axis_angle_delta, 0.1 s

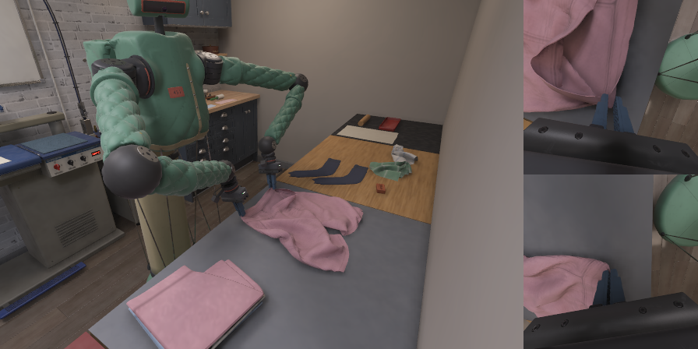R 465 -48 38, 26 17 -95, -97 0 -26, 2. L 465 218 38, 26 -17 -95, -97 0 -26, 11. Base. Camera 1043 -835 709, -46 76 -45, 85 52 0

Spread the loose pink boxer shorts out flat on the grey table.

right position: 0.0 -0.1 -0.1; gripper: 1.4
left position: 0.0 0.0 0.0; gripper: 0.5
base: 0.0 0.0 0.0
